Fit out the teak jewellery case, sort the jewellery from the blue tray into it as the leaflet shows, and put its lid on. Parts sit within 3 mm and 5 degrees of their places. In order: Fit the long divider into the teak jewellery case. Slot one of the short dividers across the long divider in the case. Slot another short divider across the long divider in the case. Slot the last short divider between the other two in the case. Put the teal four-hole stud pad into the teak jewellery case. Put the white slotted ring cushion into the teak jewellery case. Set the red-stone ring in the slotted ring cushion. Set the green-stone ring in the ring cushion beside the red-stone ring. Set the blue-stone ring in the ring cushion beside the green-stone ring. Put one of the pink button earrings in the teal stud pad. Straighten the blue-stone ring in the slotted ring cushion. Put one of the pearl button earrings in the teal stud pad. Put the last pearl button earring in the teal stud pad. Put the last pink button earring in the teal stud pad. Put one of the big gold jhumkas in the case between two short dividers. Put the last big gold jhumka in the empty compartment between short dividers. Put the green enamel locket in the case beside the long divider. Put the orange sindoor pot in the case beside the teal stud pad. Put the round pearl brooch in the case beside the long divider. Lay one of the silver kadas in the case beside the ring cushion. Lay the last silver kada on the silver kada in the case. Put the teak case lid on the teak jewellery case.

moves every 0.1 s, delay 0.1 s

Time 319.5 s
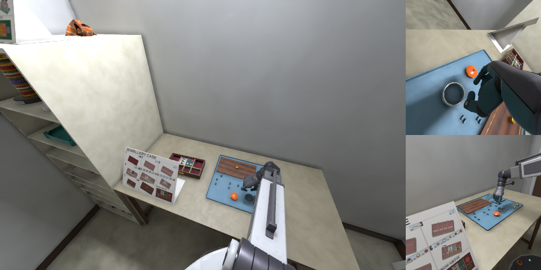C539 R580715365509600501400509498005t518531604i518565605m506536587r492531578l482533570e590655349

R544500469
R545501469499499497500
R545502468
R545503468
R538508474499499498500
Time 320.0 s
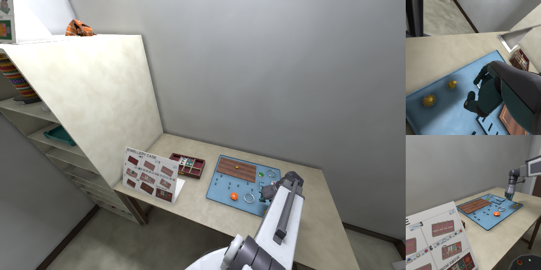C539 R603716347512599501401512497005t518531604i518565605m506536587r492531578l482533570e608654334

R528515481
R517516489
R509512495
R504506498
hold
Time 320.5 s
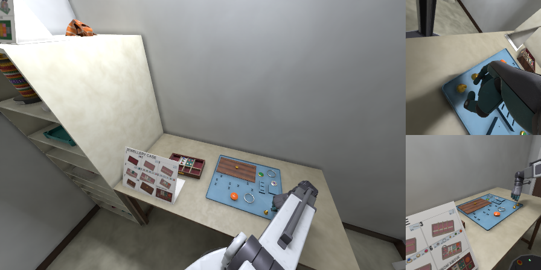C539 R616722337513599501401513496005t518531604i518565605m506536587r492531578l482533570e619659327

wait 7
R499500501
hold
hold
R498503497500500499500
R497506493
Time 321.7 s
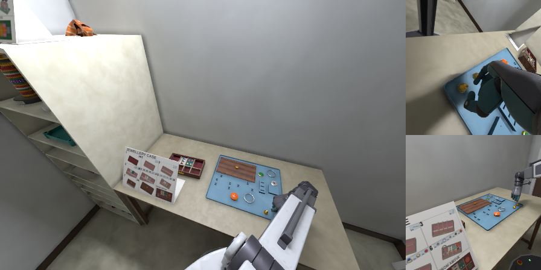C539 R617722337514599501401514496005t518531604i518565605m506536587r492531578l482533570e619660327

R498508494
R499510497
R499509499
R499506500
R500503501
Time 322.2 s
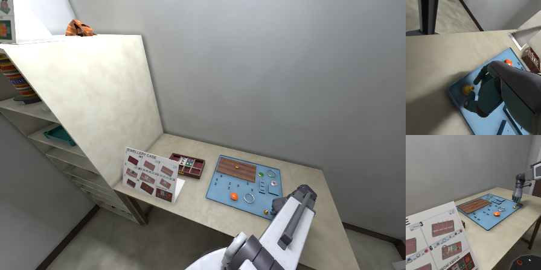C539 R616727334514599501401514496005t518531604i518565605m506536587r492531578l482533570e618663325

R500501501
hold
hold
Rt500504499i500497499
Rt500505499i500495499
hold
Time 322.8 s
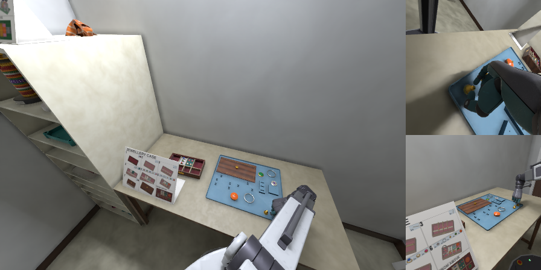C539 R616727334514599501401514496003t518532604i518564605m506536587r492531578l482533570e618664325

Ri501496499
Ri501496499
Rt500501500i501496499
Rt499502500i500496499
Rt500501500i499500500
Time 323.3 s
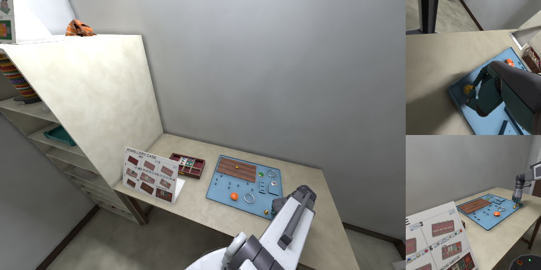C539 R616727334514599501401514496000t518536604i519558603m506536587r492531578l482533570e618664325

Rt500501499i500498499m500499498r500500498l501499499
Rm500498496r500499496l501499496
Rt501503499i501496499m500498496
Rt500503499m500498496r500499496l501499496
Rm500498496r500499496l501499496
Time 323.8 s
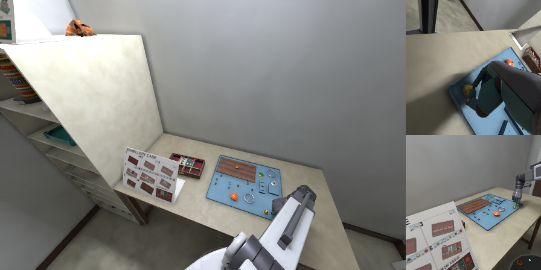C539 R616727334514599501401514496000t518537604i519557603m506535584r492531575l482532567e618664325

Rt500504498m500499496r500499496
Ri500497498m500499496r500499496l501500497
R499498501r500499496
R499495501t500503498m500500497
R499486501
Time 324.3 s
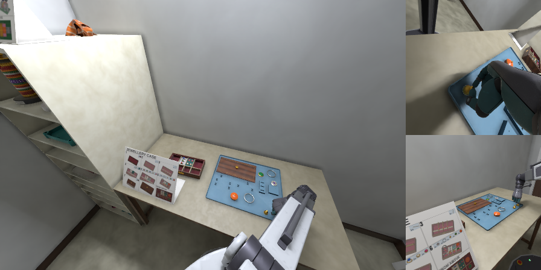C539 R616727334514599501401514496000t518537604i519556603m507533578r492529570l483531562e618663325

R499475501
R491468505
R478466512500499500500
R466473519
R456487524500498500500
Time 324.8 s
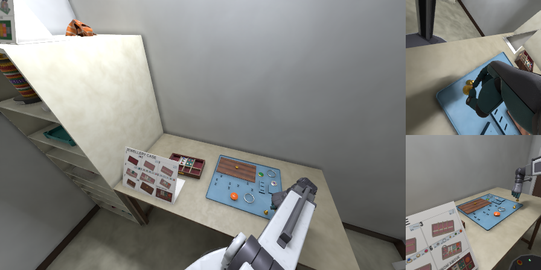C539 R610712338515599501401515495000t518537604i519556603m507533576r492529569l483531561e613652326

R451497527
R450500527500498501500
R450500527
R450500528501499501500
R449501528501498501500
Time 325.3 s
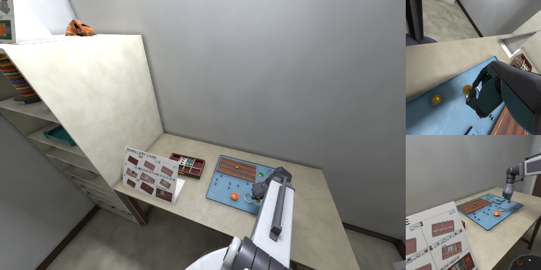C539 R585710352515599501401515492000t518537604i519556603m507533576r492529569l483531561e592649337

R449501528
R450501528500499501500
R450500528500499501500
R450500527501498501500t500504497i500498499m500500499r500501498
R450500527501498501500
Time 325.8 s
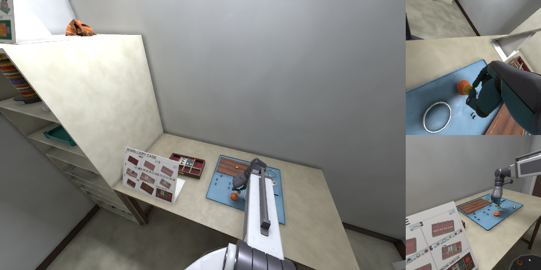C539 R558710366515599501402515489000t518537604i519556603m507533576r492529569l483531561e571649349

R450500528
R450501528501499501500
R450501528501498501500
R450500528
R450500528500498502500
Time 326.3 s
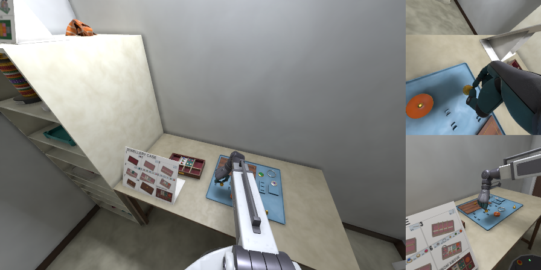C539 R535710380515599502402516486000t518537604i519557603m507533575r492530569l483531561e550650363

R450501528
R450501528500499501500
R450500527501499501500
R450500528501498501500
R451500528
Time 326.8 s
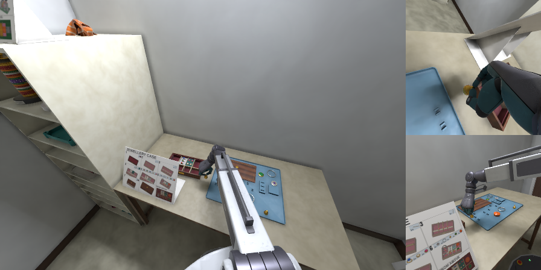C539 R506710396515599502403515483000t518537604i519557603m507533575r492530569l483531561e528650378

R450501528500498501500
R450501527
R450500528501499501500
R451500528501499501500
R451501528500498501500
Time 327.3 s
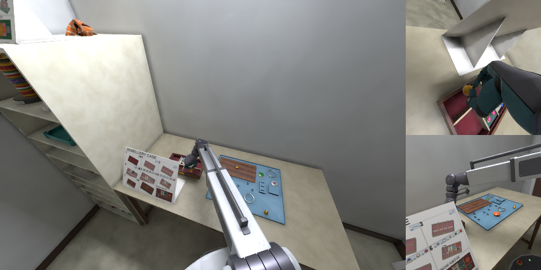C539 R479711411515599503403515480000t518537604i519557603m507533575r492530569l483531561e506651393

R451501528500498501500
R457505524
R468514517501499501500
R481517511
R491514506
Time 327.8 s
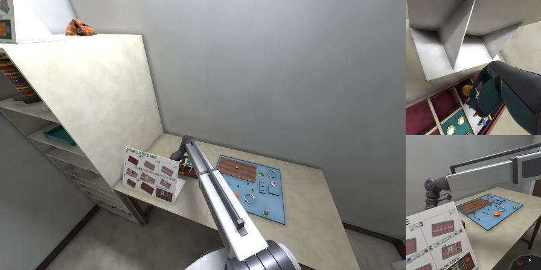C539 R458715422514599503404515478000t518537604i519557603m507533575r492530569l483531561e485654407

R498507502
hold
R501501500
hold
R501500501
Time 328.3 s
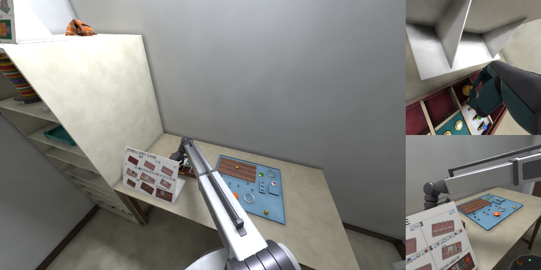C539 R456717423514599503404514478000t518537604i519557603m507533575r492530569l483531561e483657409

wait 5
R501500500
R502500500
hold
hold
hold
R501503501
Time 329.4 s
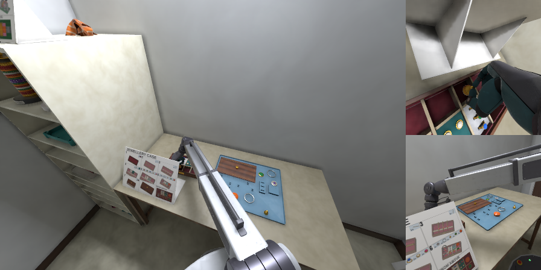C539 R457717423514599503404514478000t518537604i519557603m507533575r492530569l483531561e484657408

R501507501
R501511501
R501514500
R501513500
R501511500
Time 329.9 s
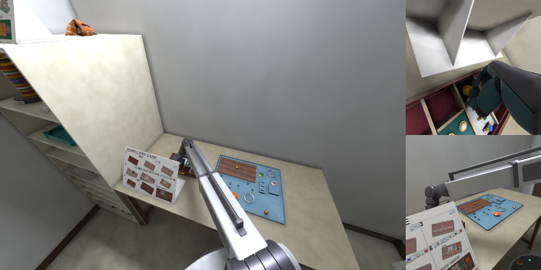C539 R457723423514599503404514478000t518537604i519557603m507533575r492530569l483531561e484661409

R501508501
R501506501
hold
hold
hold
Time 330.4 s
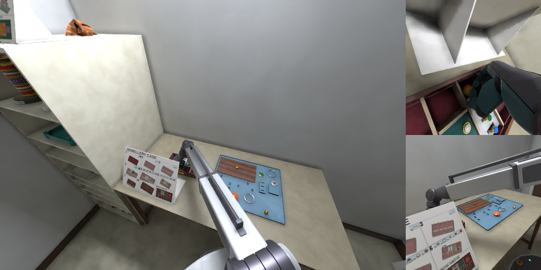C539 R457726423514599503404514478000t518538604i519557603m507533575r492530569l483531561e484665409

Rt500502499i500499500
Rt500500499i500501500r500500499
Rt500499500r500500499
Rt500499500r499500500
Rt500498500i500501500r499500500
Rr500500499
Rt500496501i499505501r500500499
Rt500497500i499504501
Rt500498500m500501505r500501503l500500504
Rm500500506r499501506l500500505
Rm500501506r499501507l500500505
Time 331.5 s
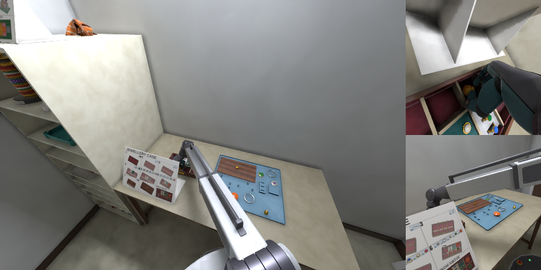C539 R457726423514599503404514478000t518533604i518562604m507533578r492530571l483531563e484665409

Rm500501505l500500504
Rr500501503
Rm500501503l500501502
Rm500501503l500501502
R501495500t500498500i500503501l500501502
R501487500m499501502l500501502
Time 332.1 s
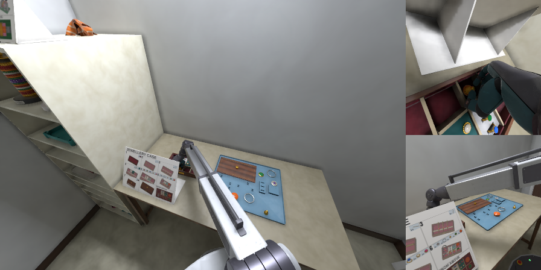C539 R457726423514599503404514478001t518533604i518562604m507535585r492531577l482531568e484665409

R506480497m499501501
R516475492
R528478485
R540488479
R547497476
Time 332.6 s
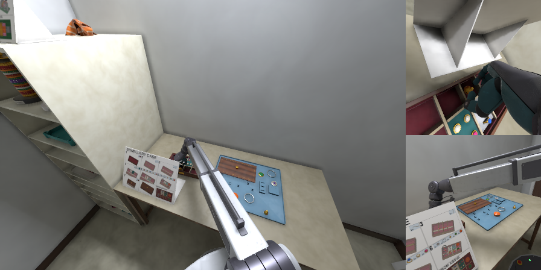C539 R463716420514599504404514478005t518531604i518565605m506536587r492532578l482532570e490656405

R548500474499500499500
R549501474
R549501475
R548500475
R548500475
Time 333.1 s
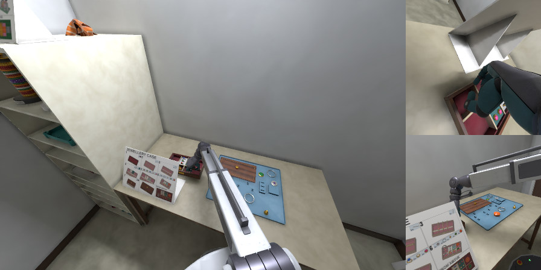C539 R489715406514599503403514478005t518531604i518565605m506536587r492532578l482532570e512655390

R549501475
R549501474
R548501474
R548500475
R548500475
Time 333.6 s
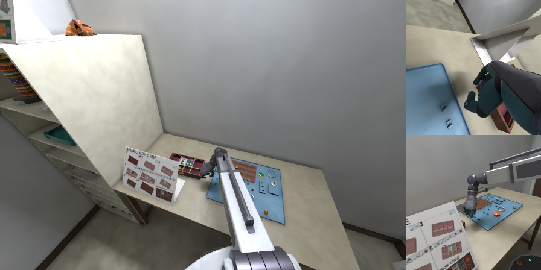C539 R514715391514599503403514478005t518531604i518565605m506536587r492532578l482532570e534654375

R548501475
R549501475
R549501475499501499500
R549501475
R548500475
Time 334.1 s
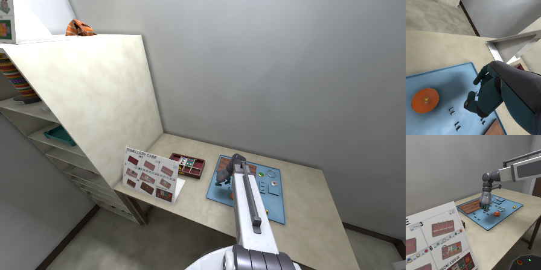C539 R540715377513599503403514479005t518531604i518565605m506536587r492532578l482532570e554654361

R548500475
R549500475
R549501475
R549501475
R548500476
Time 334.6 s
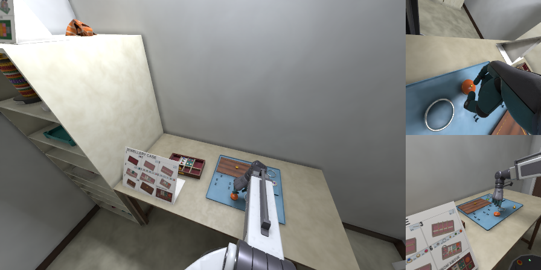C539 R565715362513599503403514479005t518531604i518565605m506536587r492532578l482532570e575653349

R548500476
R548501475
R549503475
R543508479
R533515484
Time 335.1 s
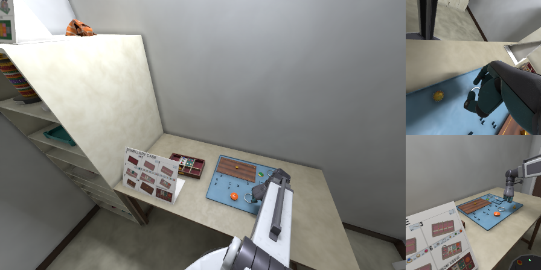C539 R588715349513599504403514479005t518531604i518565605m506536587r492532578l482532570e595653337

R520516490
R511512495
R505507499
hold
hold
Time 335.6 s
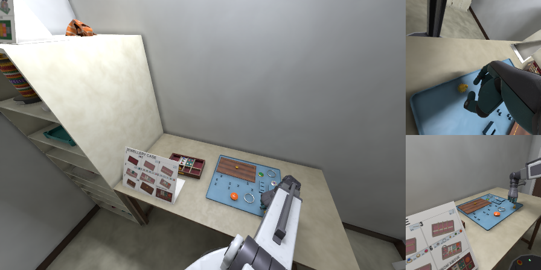C539 R601721342514599503403514479005t518531604i518565605m506536587r492532578l482532570e604659334

R500500501
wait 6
R499500501
hold
R499500501
hold
hold
R499503497
R499507493
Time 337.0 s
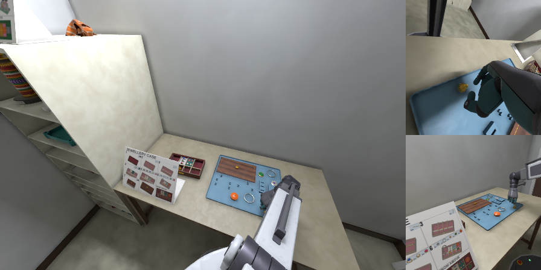C539 R601722342514599503403514479005t518531604i518565605m506536587r492532578l482532570e604659334

R500510493
R500511496
R500509499
R500506500
R500503501
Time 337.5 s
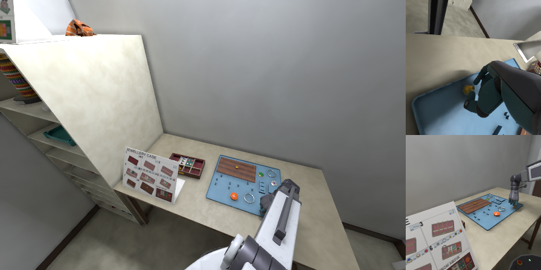C539 R601727340514599503403514479005t518531604i518565605m506536587r492532578l482532570e604663332

hold
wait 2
Rt500504500i500497499
Rt500505500i500495499
hold
Ri501495499
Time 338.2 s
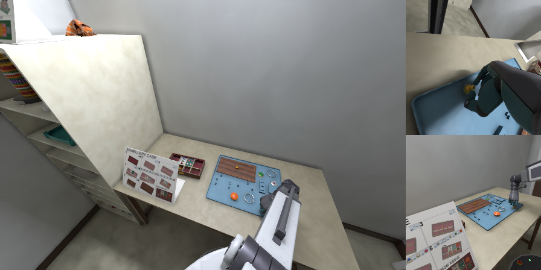C539 R601727340514599503403514479003t518532604i518564605m506536587r492532578l482532570e604663332

Ri501496499
Rt500501500i501496499
Rt500503500i500498500
Rt500500499
Rt500501498i500498499m501499497r500499496l501500497
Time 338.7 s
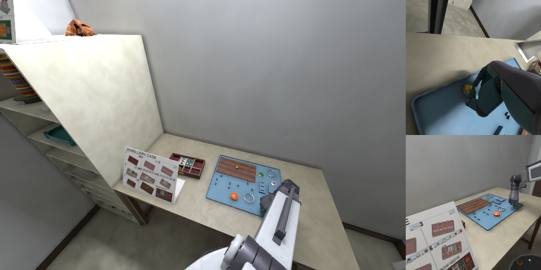C539 R601727340514599503403514479000t518536604i519557604m506536587r492532578l482532570e604663332

Rm501498496l501499496
Rt500503499i500496498m501498496r500499496
Rm500498496r500499496l501499496
Rt500503499m500498496r500499496
Rt500504498m500499496r500499496l501500497
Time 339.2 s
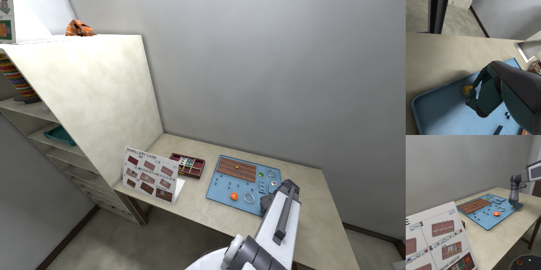C539 R601727340514599503403514479000t518536604i519556603m507534582r492531574l483531565e604663332

Rr500499496l501500498
R500498501i501497499m500500497r500499496
R500495501
R499487500
R499476501
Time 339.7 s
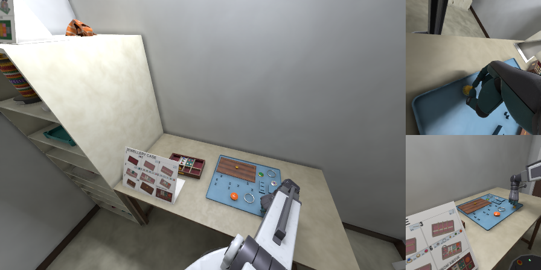C539 R601726340514599503403514479000t517537604i520556603m507533577r492529569l483530561e604662332

R492469505
R480466512i500497498m500500499
R468473519
R459487525
R454497528500500501500
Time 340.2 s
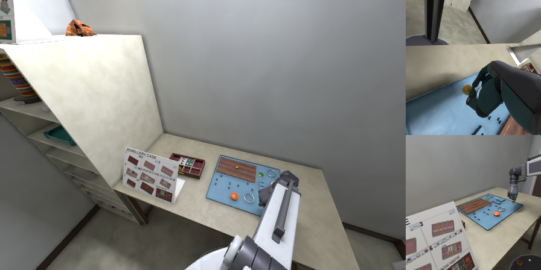C539 R595712343514599503403515479000t517537604i520556603m507533576r492529569l483530561e597650334

R453500529
R453500528
R453500528
R453501529
R452501529
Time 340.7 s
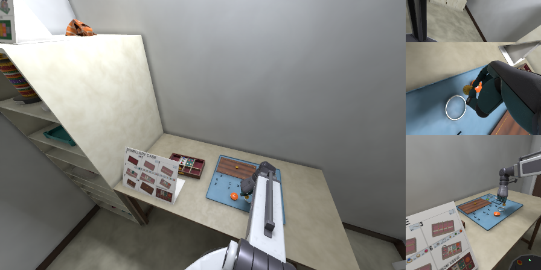C539 R569710359515599502403515479000t517537604i519556603m507533576r492529569l483530561e577649346

R452501529501500501500
R452500529
R453500529
R453500529
R452501529
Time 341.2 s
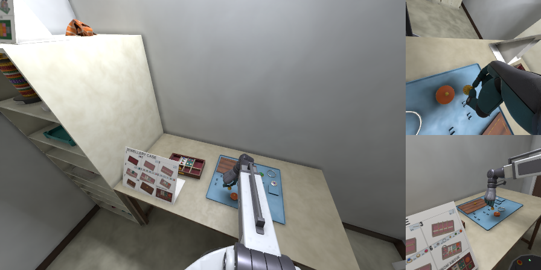C539 R544710374515599502404515478000t517537604i519556603m507533576r492529569l483530561e558650359

R453501529
R453500529
R453500528
R453501528
R453501529
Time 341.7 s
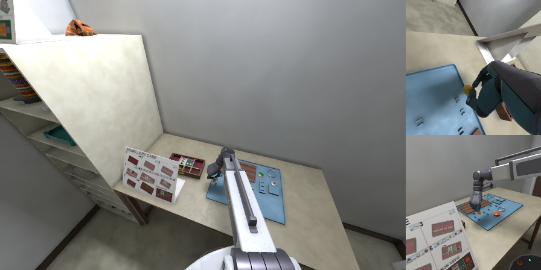C539 R520710389515599503403515479000t517537604i519556603m507533576r492529569l483530561e538650374

R453500529501499501500
R453500529
R453500528
R453501528
R453501528
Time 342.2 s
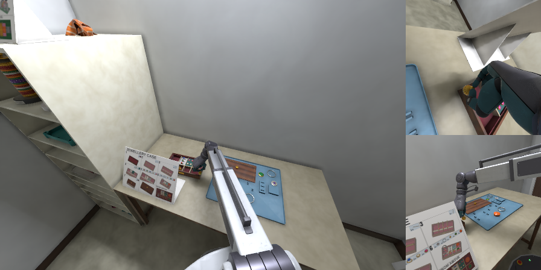C539 R498710403515599503404515478000t517537604i519556603m507533576r492529569l483530561e517651389

R452501529
R459505525t501504497i500498499
R470513519500500501500
R482516511
R491513505
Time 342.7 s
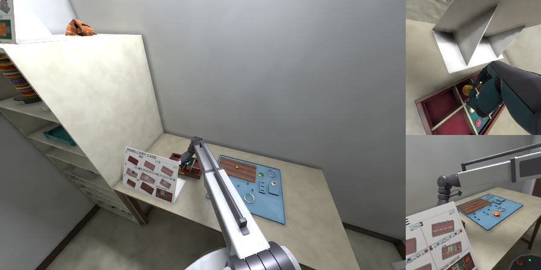C539 R474713418515599503404515478000t518537604i519556603m507533576r492529569l483530561e498653403

R497508502
hold
hold
hold
hold
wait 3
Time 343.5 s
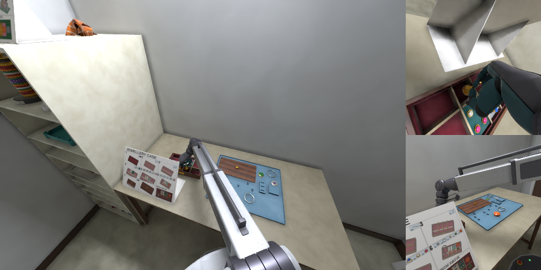C539 R471717419514599503404514478000t518537604i519556603m507533576r492529569l483530561e496657404

hold
R501500500
hold
R502500500
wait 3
R500503501
R500507501
R501512501
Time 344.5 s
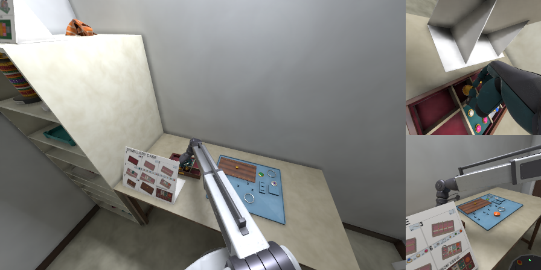C539 R471718419514599503404514478000t518537604i519556603m507533576r492529569l483530561e497657404

R501514500
R501514500
R500513500
R500509501
R501505501
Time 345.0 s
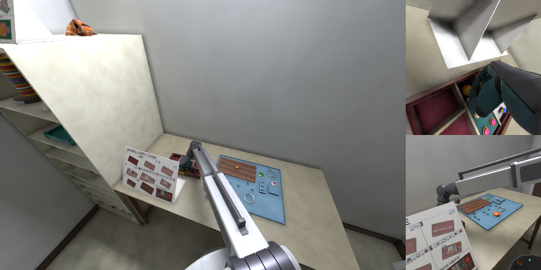C539 R471725419514599503404514478000t518537604i519556603m507533576r492529569l483530561e496664404

hold
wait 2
Rt500502499i500499500r500500499
Rt500499500i500500501r500500499l500500499
Ri500501500r499500500l499500500
Rt500499500r499500500l500500501
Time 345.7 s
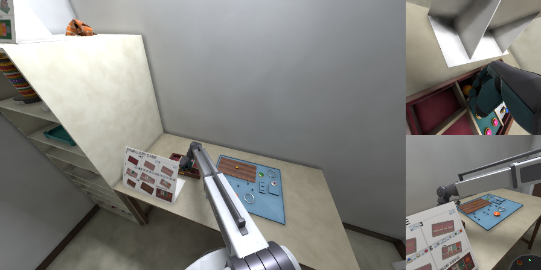C539 R472726419514599503404514478000t518537604i519557604m507533576r492529569l483530561e497665404

Rt500499500i500502500r500500501l500500501
Rt500498500r501500500
Rt500495501i499505501l501500500
Rt500496501i499504501
R500500500t500499500m500501503r499501502l500501502
Rm500502505r499500503l500501506
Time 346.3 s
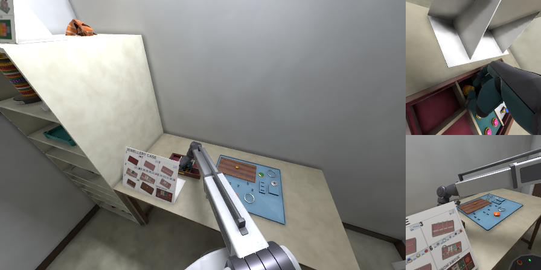C539 R472726419514599503404514478000t518532605i519561604m507533576r493529570l483530561e497665404

Ri500501500m500502506r499500504
Rm499503505r500500504l500501506
Rm499501503r500501503l500501505
Rm499501503r500501502l500501502
Rr500501502l500501502
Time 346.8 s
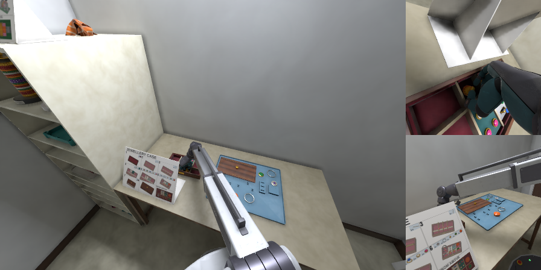C539 R471726419514599503404514478001t518533604i518563605m506536583r492530576l482531569e496665404

R501496501t499496500i499503500m500501503l500501502
R501488501t499493501i499507501
R507480500500502500500t499491501i499509501
R518474499500505501500t499490502i498511501m500500501
R531478498500509501500t499490502i499510500
